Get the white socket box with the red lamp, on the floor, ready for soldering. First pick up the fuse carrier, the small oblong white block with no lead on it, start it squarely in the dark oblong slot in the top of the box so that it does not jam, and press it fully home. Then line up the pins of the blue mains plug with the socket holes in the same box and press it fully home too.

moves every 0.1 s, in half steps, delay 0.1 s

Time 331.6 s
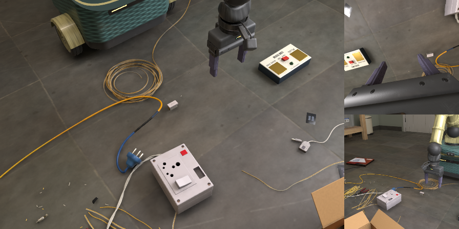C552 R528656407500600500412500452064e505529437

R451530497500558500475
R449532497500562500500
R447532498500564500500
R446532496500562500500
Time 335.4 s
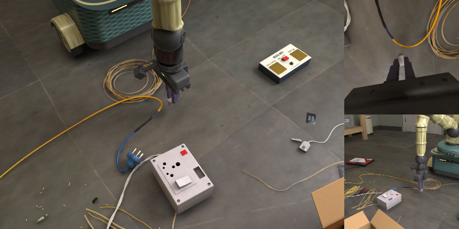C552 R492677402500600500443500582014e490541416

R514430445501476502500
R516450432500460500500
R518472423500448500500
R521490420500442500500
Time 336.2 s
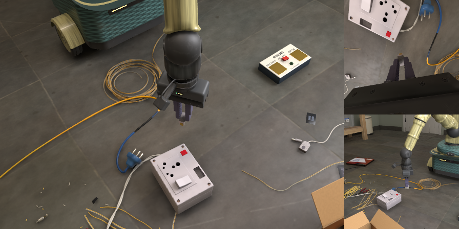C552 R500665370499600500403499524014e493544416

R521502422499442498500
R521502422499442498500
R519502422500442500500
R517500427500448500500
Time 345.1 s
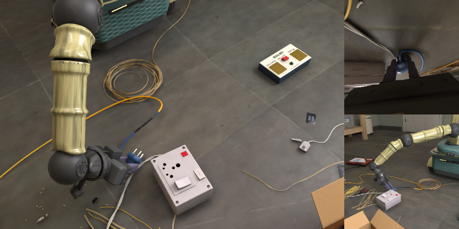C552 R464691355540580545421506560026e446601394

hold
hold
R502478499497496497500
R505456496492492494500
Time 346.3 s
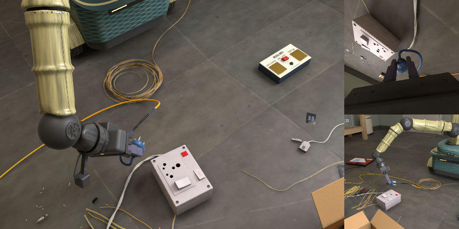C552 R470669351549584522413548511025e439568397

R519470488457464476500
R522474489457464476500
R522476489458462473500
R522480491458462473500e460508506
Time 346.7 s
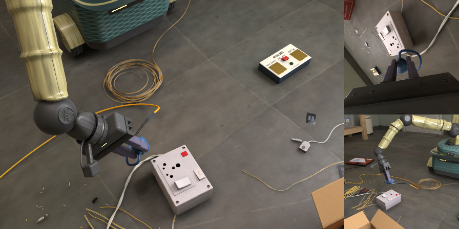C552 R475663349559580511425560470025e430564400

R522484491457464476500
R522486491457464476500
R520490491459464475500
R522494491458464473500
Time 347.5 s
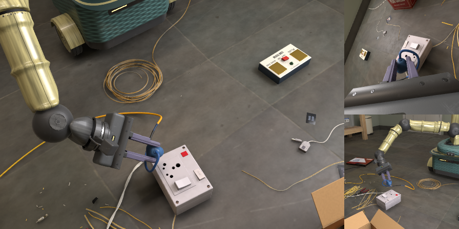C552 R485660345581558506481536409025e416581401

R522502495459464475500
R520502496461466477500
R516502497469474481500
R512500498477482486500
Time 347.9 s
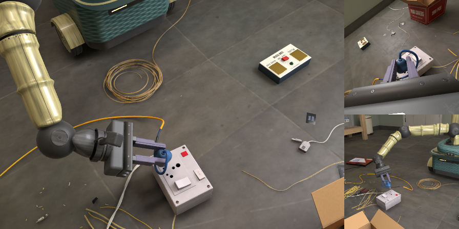C552 R489660344588546512510508401025e417594400

R506500498487490494500
R502500499
hold
hold
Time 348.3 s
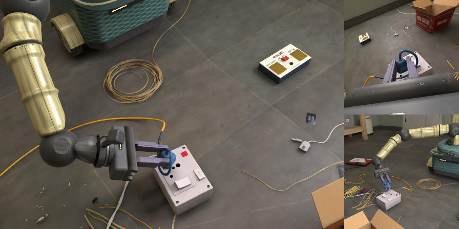C552 R491660343589543514516499401025e418596400

R489510493
R479520488499500503500
R482528489
R494528494
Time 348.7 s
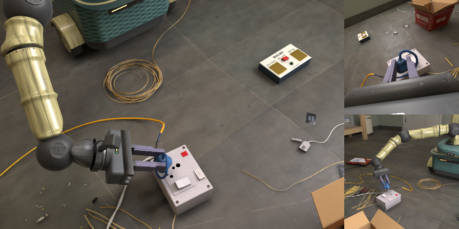C552 R487664342589544514516499401025e420600400

R507520502
R518508509
R520500510
R520500510
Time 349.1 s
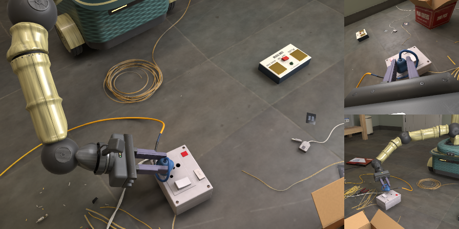C552 R491667343589544514516499401025e421601399

hold
hold
R500498500
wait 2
R501504502500498500500
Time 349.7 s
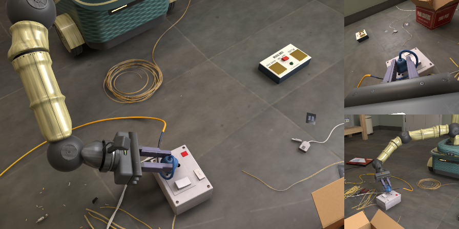C552 R492667344589544514516499401025e420600399

R501508502500496500500
R500512500
R500510500
R500508500
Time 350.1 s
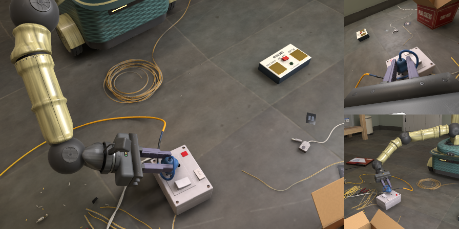C552 R492668344589543516518499402025e422603399

hold
hold
R501500502
R501494502
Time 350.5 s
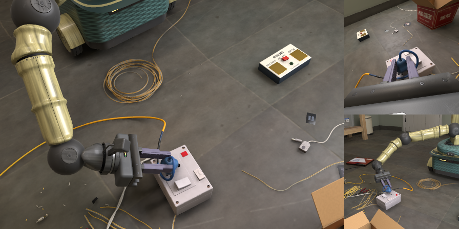C552 R492668344589543516518499402025e422602399

R502492499
hold
R502500499
R502504499
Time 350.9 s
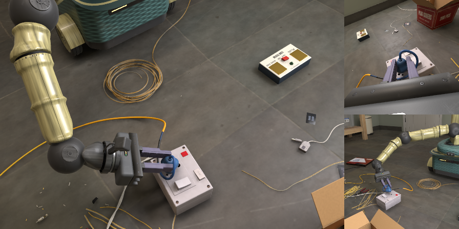C552 R492667344588544516518499402025e422601399

R500506500
R500506500
R500506500
R500508500
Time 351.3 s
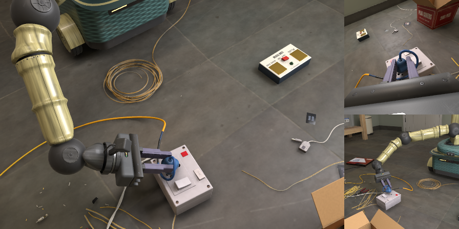C552 R492668344589544516518499402025e422603399

hold
hold
R501500502
R501492502
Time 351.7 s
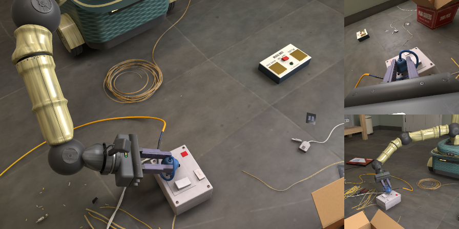C552 R492668344589544516518499402025e422602399

R496490501
R493494498
R496502499
R498504501
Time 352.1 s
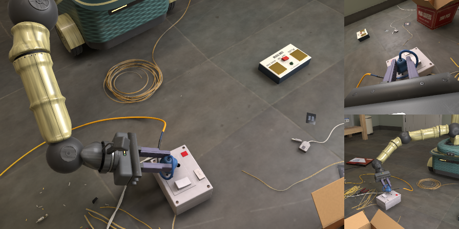C552 R491667344588544516518499402025e421601399

R500506500
R500508500
R500508500
R500508500
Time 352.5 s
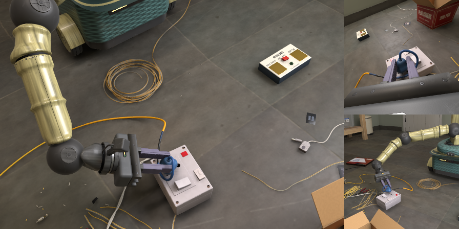C552 R491668344589543516518499402025e422603399

hold
hold
R501500502
R501492502
R501490502
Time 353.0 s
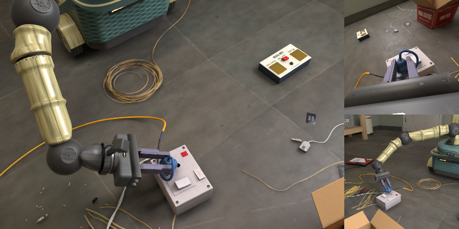C552 R491668344588544516518499402025e421602399

R502494499
hold
R500504500
R500506500
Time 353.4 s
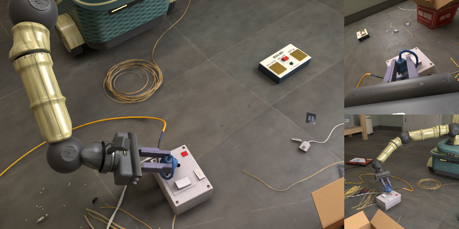C552 R492667344588544516518499402025e421601399

R500508500
R500506500
R500508500
R500508500
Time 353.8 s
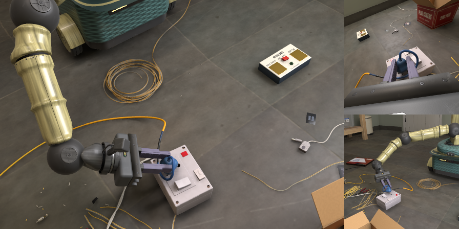C552 R491668344589544516518499402025e422603399

hold
hold
R500498500
R500492500
R498490501
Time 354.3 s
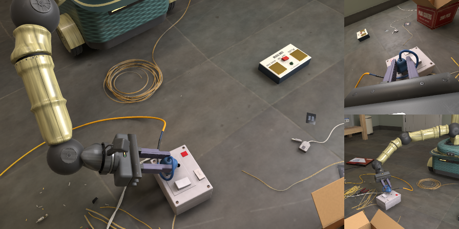C552 R491668344588544516518499402025e421602399

R496494499
R496500499
R497504499
R500508500
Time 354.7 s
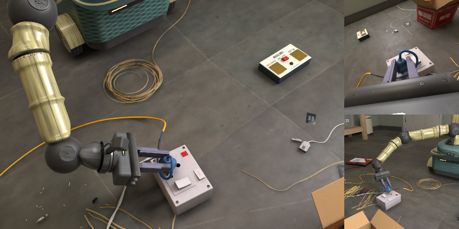C552 R491667344588544516518499402025e421602399

R500508500
R500506500
R500504500
R500504500
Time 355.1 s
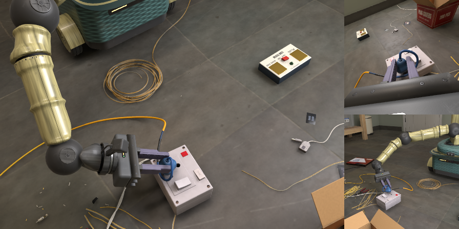C552 R491669344588544516518499402025e422603399

hold
hold
R500506500
R500514500
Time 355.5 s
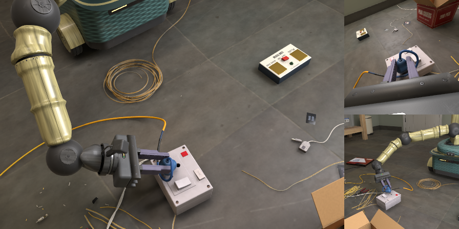C552 R491669343588544516518499402025e422604399

R500518500
R500522500
R500520500
R500524500
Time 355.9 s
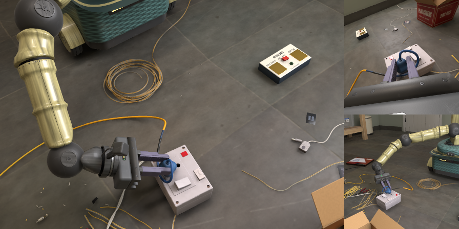C552 R491671343589543516518499402025e423606399

hold
R501520502
hold
hold
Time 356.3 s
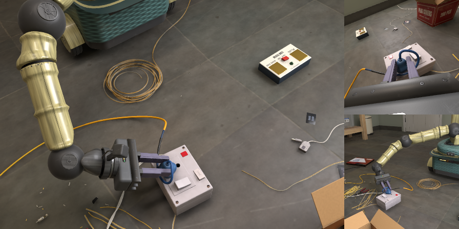C552 R490673343589543516518499402025e423608400

hold
R501518502
R501522502
hold
R503520501
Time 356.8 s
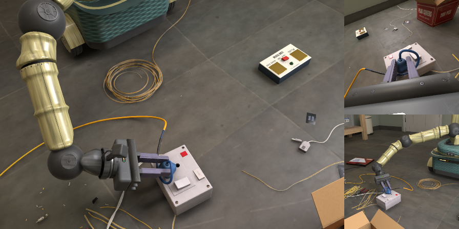C552 R490673343589542516518498402025e423608400

R503510501
R501502502
R500500500
hold
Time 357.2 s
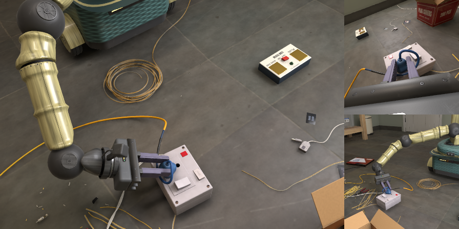C552 R490673343589543516518499402025e423607399

hold
R498498501
hold
R500496500
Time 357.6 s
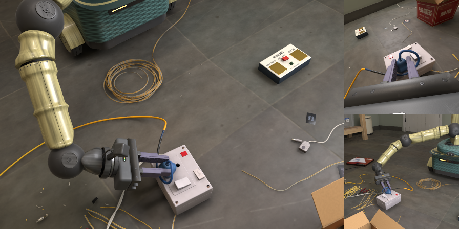C552 R490673343588544516518499402025e423606399

R500494500
hold
hold
hold
R502500499500500500516
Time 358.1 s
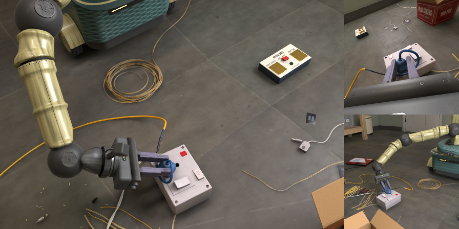C552 R490672344588544516518499402025e423606399

R502502499
hold
R496500499
R482494497
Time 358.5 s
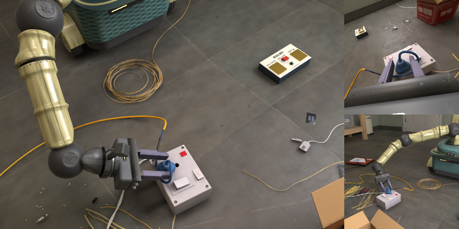C552 R491672343588544516518499402041e423606399

R465490494
R453486492
R449484491
R440480490
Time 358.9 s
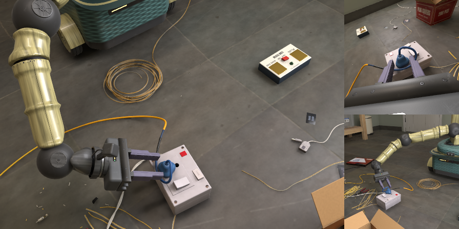C552 R483670342588544516518499402041e420605400

R436472491
R444454497
R457432503
R472414511
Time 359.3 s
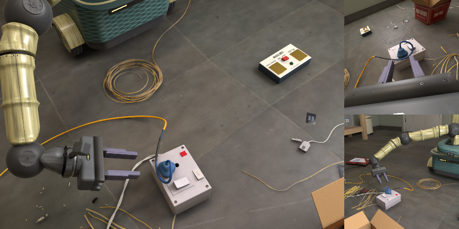C552 R469660341588544516518499402041e413599402

R482406516
R486406517
R488412516
R492432513
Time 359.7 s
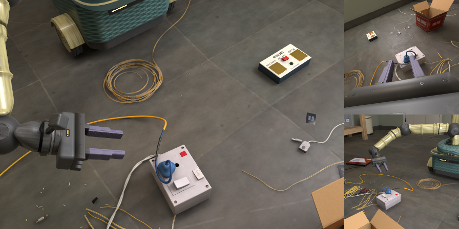C552 R466642344588545515518499402041e405581406

R494454508
R497478503
hold
R501500502
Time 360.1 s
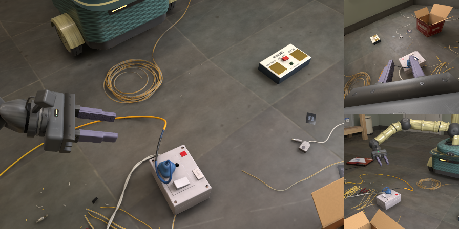C552 R465634346588544516518499402041e403576407

hold
hold
hold
hold
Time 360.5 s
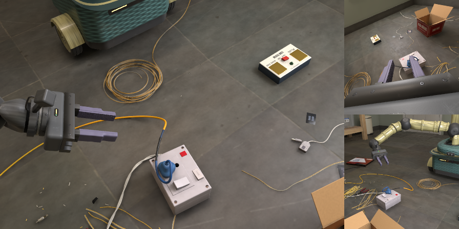C552 R465634346588544516518499402041e403576408

hold
hold
hold
hold
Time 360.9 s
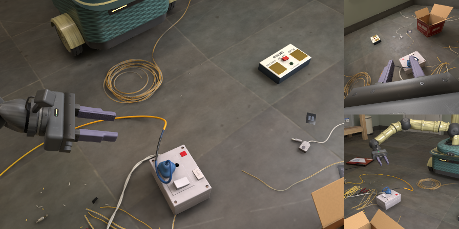C552 R465634346588544516518499402041e403576408

done
